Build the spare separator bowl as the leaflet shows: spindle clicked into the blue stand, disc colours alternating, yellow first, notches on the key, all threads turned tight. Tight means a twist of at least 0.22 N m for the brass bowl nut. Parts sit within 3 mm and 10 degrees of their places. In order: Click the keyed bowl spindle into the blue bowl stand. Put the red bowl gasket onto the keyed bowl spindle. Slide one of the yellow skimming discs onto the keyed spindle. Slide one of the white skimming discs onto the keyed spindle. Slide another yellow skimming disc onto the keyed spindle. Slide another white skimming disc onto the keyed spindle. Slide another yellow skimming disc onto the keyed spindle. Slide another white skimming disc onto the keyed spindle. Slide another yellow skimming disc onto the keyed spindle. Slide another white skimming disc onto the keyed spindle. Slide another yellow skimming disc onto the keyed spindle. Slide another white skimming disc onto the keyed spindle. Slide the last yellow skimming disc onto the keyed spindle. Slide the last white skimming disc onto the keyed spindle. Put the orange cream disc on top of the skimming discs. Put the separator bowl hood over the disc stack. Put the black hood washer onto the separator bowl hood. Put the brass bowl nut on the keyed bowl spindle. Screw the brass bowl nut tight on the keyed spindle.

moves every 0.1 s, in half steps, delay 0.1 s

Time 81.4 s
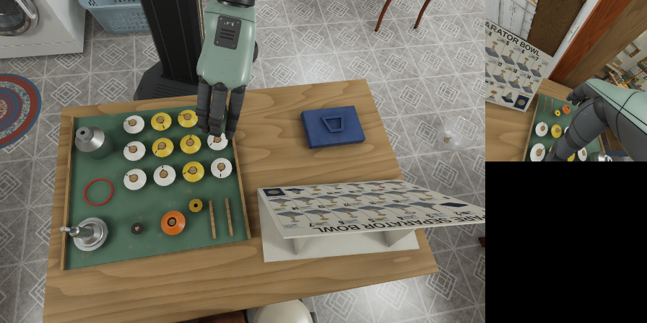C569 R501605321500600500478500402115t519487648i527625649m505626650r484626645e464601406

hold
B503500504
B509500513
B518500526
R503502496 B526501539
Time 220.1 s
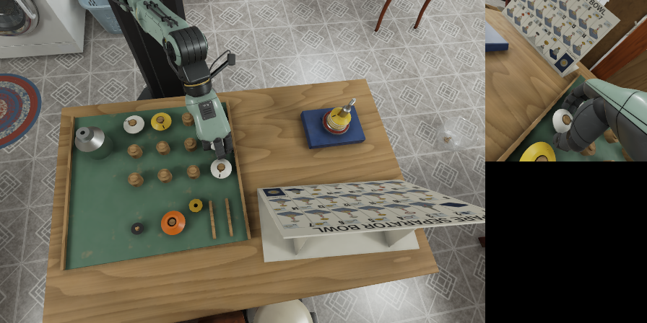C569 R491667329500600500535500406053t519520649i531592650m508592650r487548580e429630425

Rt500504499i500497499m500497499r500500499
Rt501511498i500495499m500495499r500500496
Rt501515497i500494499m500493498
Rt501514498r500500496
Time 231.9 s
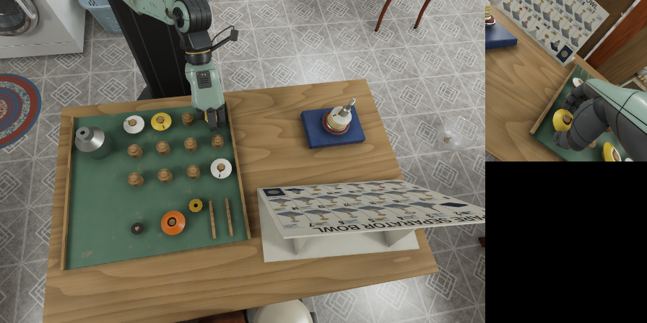C569 R488667350500600500520500402049t520522649i530590650m508591649r487548575e417629438

R500498500r500501497
R500494500
R500488500r500501497
R500470500
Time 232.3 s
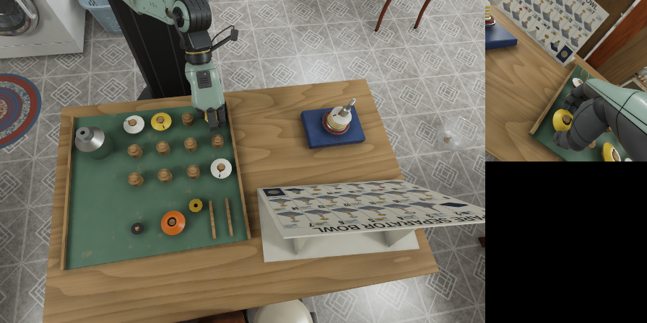C569 R488667350500600500520500402049t520522649i531589650m508591649r487549571e418629438

R504452501
R520452499500504500500t500516497i499493499r500501498
R539460498500508500500
R561464496500512500500
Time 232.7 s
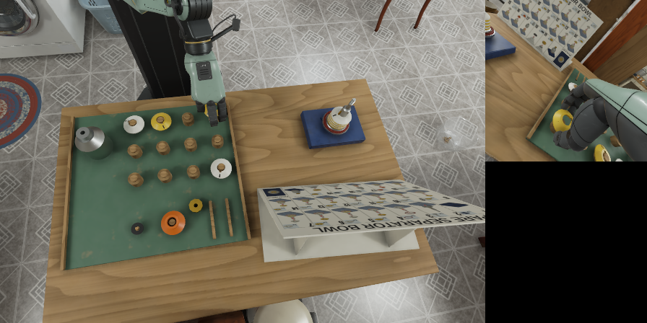C569 R489658350500600500519500402049t520522649i531588650m508591649r487550568e420629435

R580464495500516500500
R590462494502520500500
R594460495502520500500
R596460495500520500500
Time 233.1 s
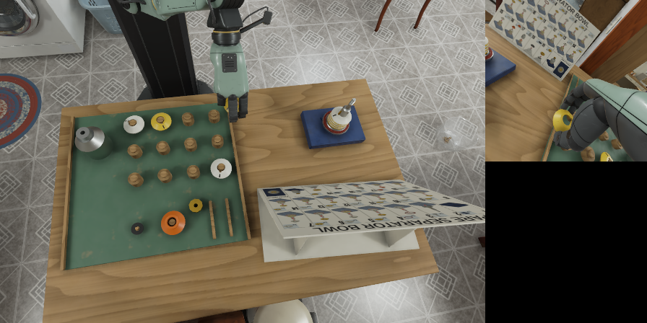C569 R505650349500600500507500400049t519522649i531589650m508591650r487551567e434629423

R596460495500520500500
R596458495500518500500
R596458493500518500500
R596460493500520498500
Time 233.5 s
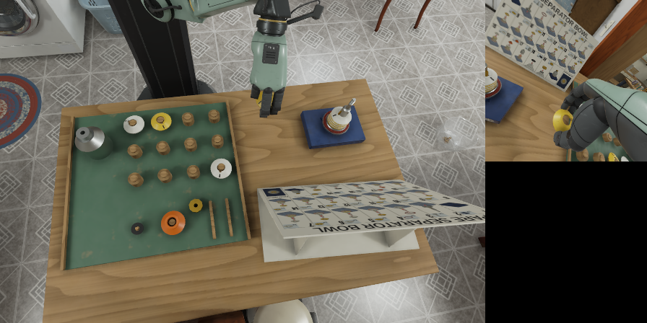C569 R527641348500600500492500400049t519522649i531589650m508591650r487551567e457624413

R596460495500520498500
R596460495500520500500
R596460495500518500500
R592468497500518498500
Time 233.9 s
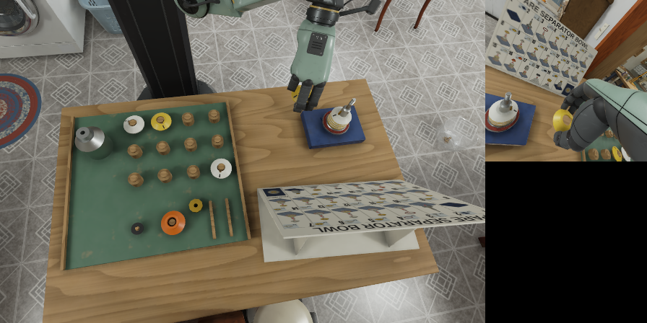C569 R548633346499600500476500403049t519522649i531589650m508591650r487551567e480613406

R588476494500518498500
R580486495500516498500
R574496496500514498500
R559510497500510498500
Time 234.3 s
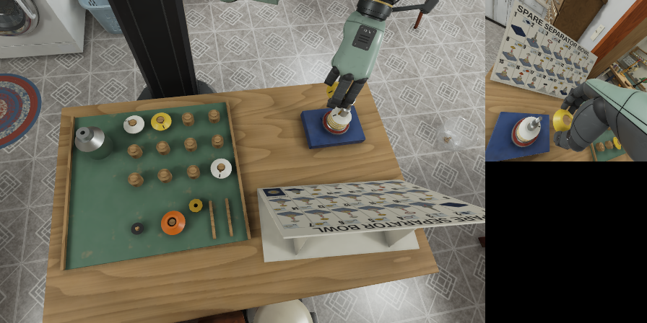C569 R565628345499600500464500407049t519522649i531589650m508591650r487551567e498598402

R543524499500508498500t502516498m500492499r500501500
R525540498
R511554498
R500558500
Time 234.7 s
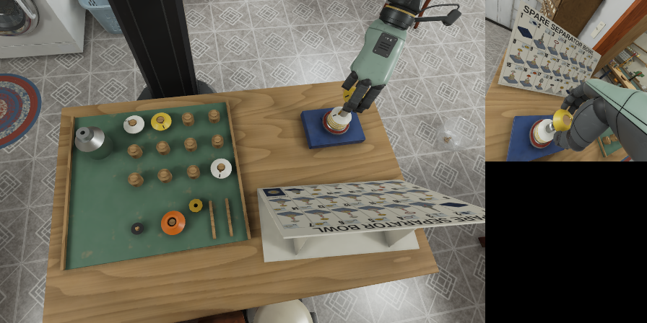C569 R578632344499600501457500410049t520522649i531589650m508591650r487551567e507587401

R498552502
R500534500t500515497
R500514500
hold
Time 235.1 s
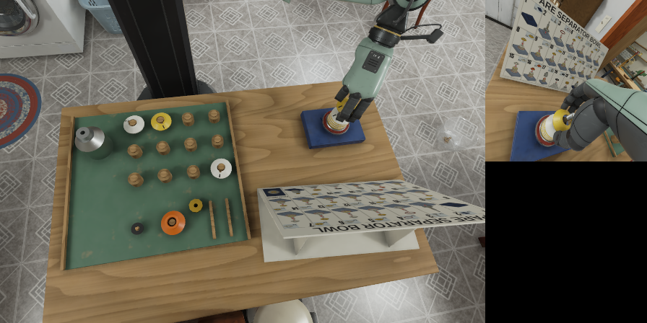C569 R578643344500600501457501410049t520522649i531589650m508591650r487552567e506589401

R500500500498500500500
hold
hold
hold
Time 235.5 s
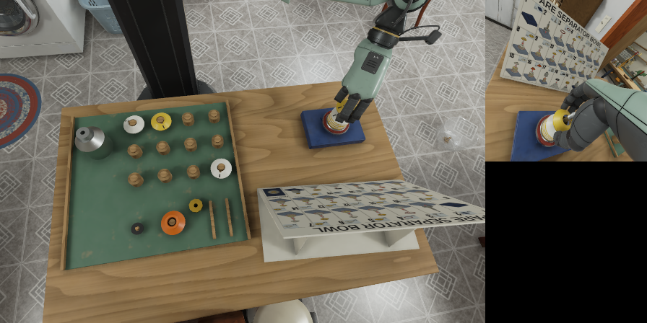C569 R578644344500600500457500410049t520522649i531589650m508591650r487552567e506589401

R500504498500494500500
R501510496500490500500
R498512498500506500500
R498508500500520500500
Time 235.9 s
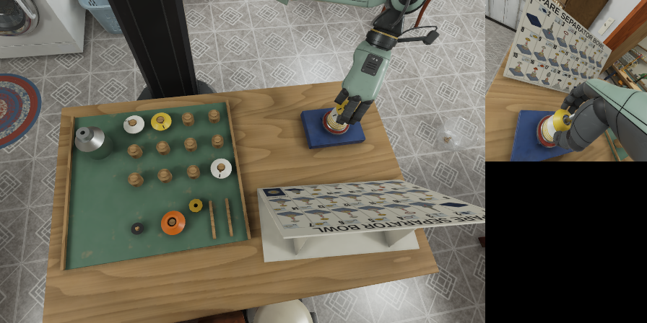C569 R578645344500600500460500408049t520522649i531589650m508591650r487552567e505590401

R502502500500504500500
R500502500500482500500
R498504500500496500500
R498502500500518500500
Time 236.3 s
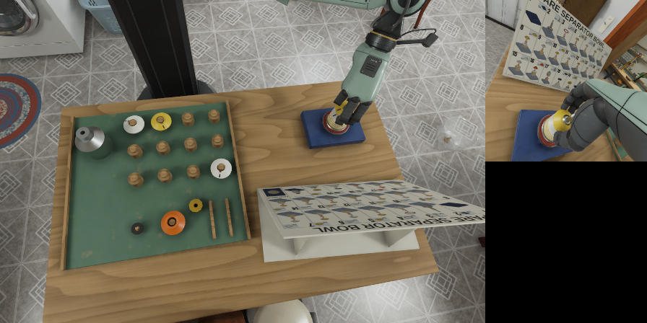C569 R578646344500600500460500409048t520522649i531588650m508591650r487552567e505590401

R500502500500504500500
R500504500500482500500
R498504500500488500500
R498504500500506500500
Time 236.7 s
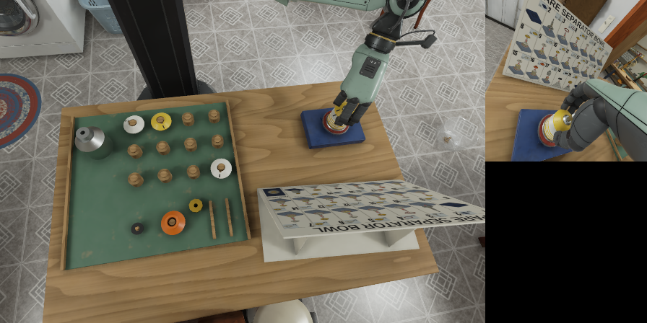C569 R578647344500600500460500408048t520522649i531588650m508591650r487552567e505590401

R498520500
R500534500
R500526500
hold
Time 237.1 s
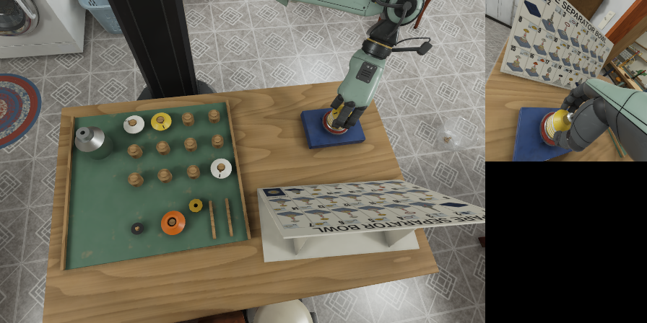C569 R578652344499600500457500410048t520522649i531588650m508591650r487552567e506588401

R498498500
hold
Rt500511498i499495499m500494498
R498500500500502500500t500504500i500498500m500498500
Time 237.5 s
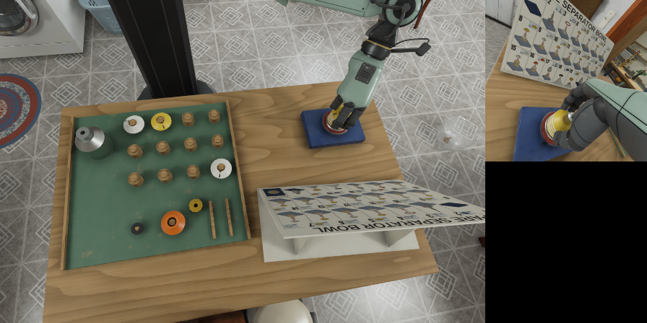C569 R578652344500600500457500410048t520522649i532588650m508591650r487552567e506588401

Rt500499500i500501500m500501500
hold
R500500500i500501500m500501500
Rt500499500i500501500m500501500
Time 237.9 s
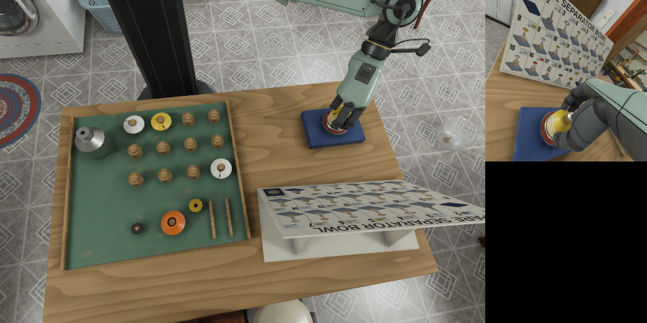C569 R578652344500600500456500410051t520520649i532589650m508592650r487552567e506588401

R500494500t500498500i500504500m500503500
R500468500t500494500i500509500m500506500r500499503
R500438500t499493500i499509500m500507500r500499506
R500418500t499495500r500499506
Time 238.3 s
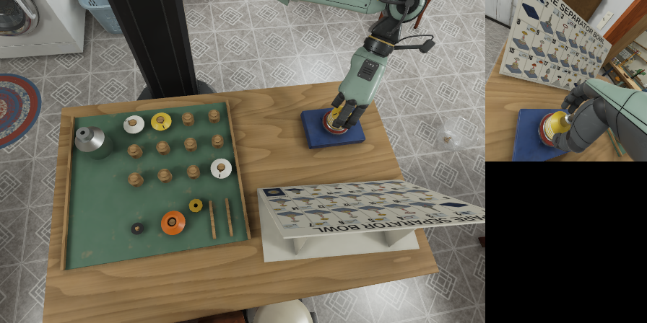C569 R578647344500600500456500410060t520516649i532595650m508596650r487551569e506588401

R498414500500498500500r500499507
R488428500500496500500r500499506
R474450500502494500500r500498505
R454474497502488500500r500499503
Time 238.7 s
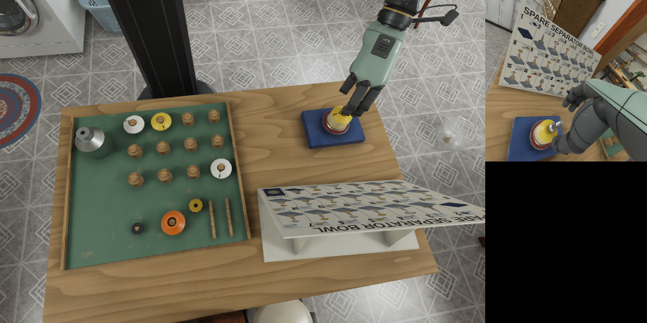C569 R577632344500600500457500410068t519513649i531599650m508600650r487550576e506589401

R438492496500484502500
R425504498500482502500
R419510497500480502500
R415516497500478502500
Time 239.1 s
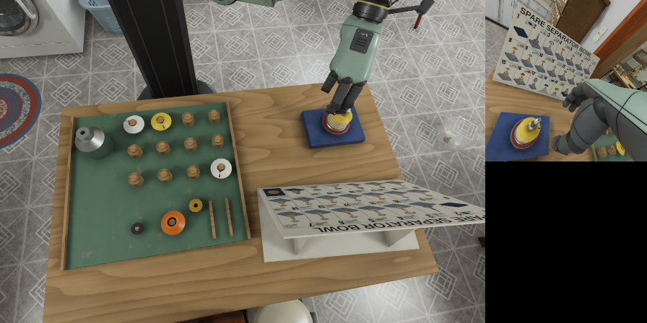C569 R562628344501600500470500405068t519513649i531599650m508600650r487549579e495601402

R405524497500474500500
R395528497500472500500
R389528496500472502500
R391526497500472502500
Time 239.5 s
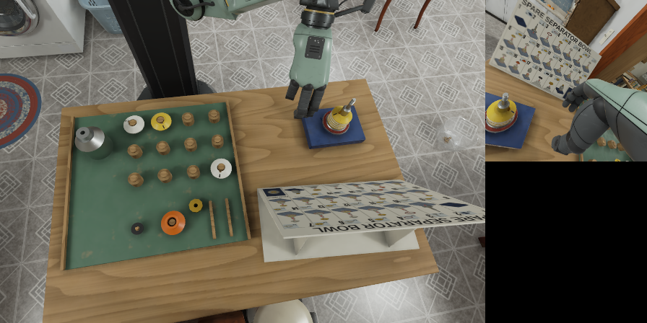C569 R541633343501600500490500401068t519513649i531599650m508600650r487549579e474616406

R391528497502472502500
R391528497502470502500
R391528497500470500500
R391528497500472500500
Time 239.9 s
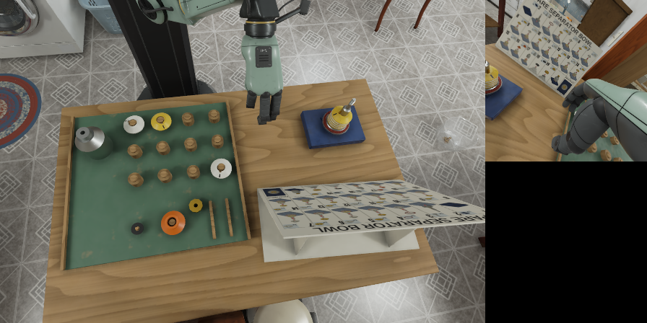C569 R520638343500600500510500400068t519513649i531599650m508600650r487549579e451626412

R393526497500472500500
R393526497500472500500
R399526496500474502500
R407524497500476502500
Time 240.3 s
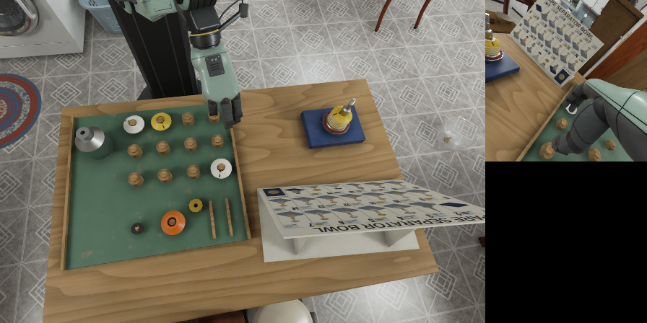C569 R493645342501600500534500406068t519513649i531599650m508600650r487549579e431630424

R414522496500478500500
R419520497498480500500
R423520498498480502500
R423518498500480502500
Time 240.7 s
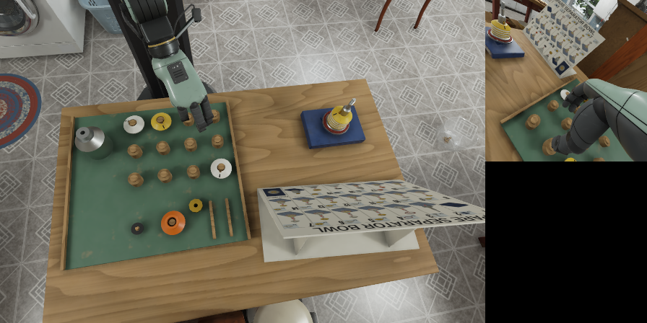C569 R475650342501600500550499413068t519513649i531599650m508600650r487549579e424629436

R423518498500480502500
R423520498500480502500
R421520498500480502500
R421520498502480502500
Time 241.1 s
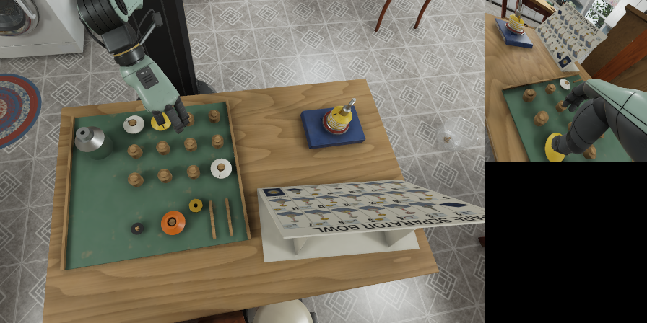C569 R460653341501600499561499421068t519513649i531599650m508600650r487549579e426629441

R422520496502480502500
R418520495502478502500
R417520497502478502500
R430518497500482502500
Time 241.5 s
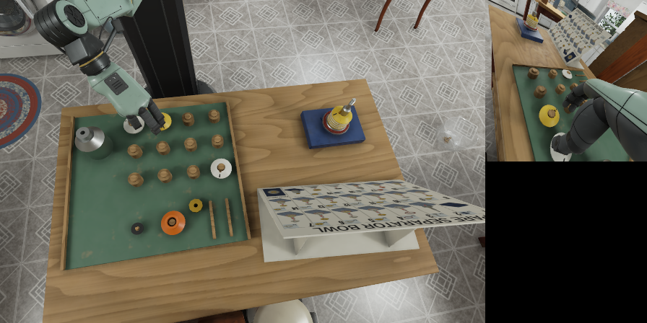C569 R440658341501600500575499433068t519513649i531599650m508600650r487549579e430629438

R450514498502486502500
R476506500
R494502499502498502500
hold
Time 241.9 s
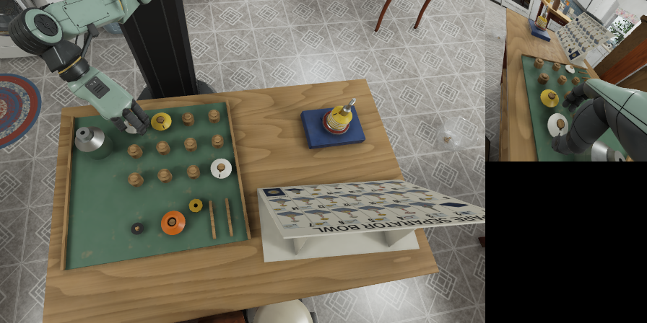C569 R431660341501600500580499440068t519513649i531599650m508600650r487549579e430630432

hold
R500498500
hold
hold
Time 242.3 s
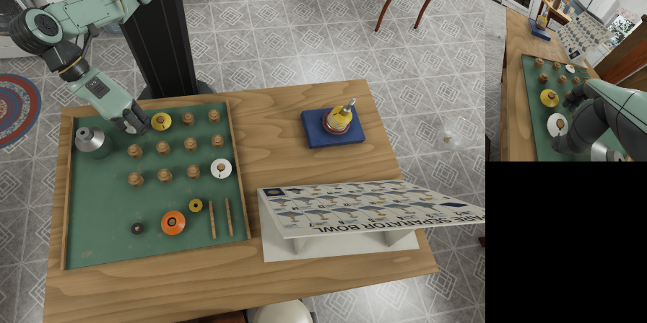C569 R431660341500600500580500440068t519513649i531599650m508600650r487549579e430630432

R500504500
R500516500500498500500
R498528500500496500500
R498530500
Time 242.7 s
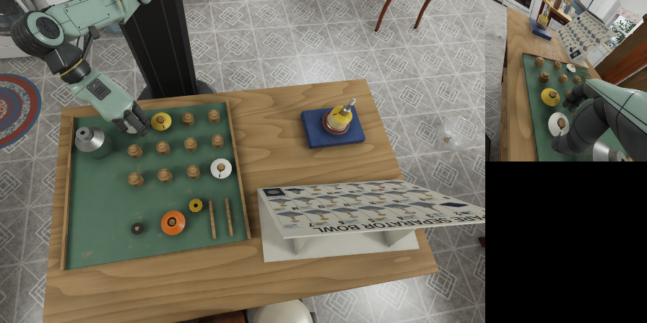C569 R431663341500600500581500441068t519513649i531599650m508600650r487549579e430630432

R500526502
hold
R500504500
R500500500
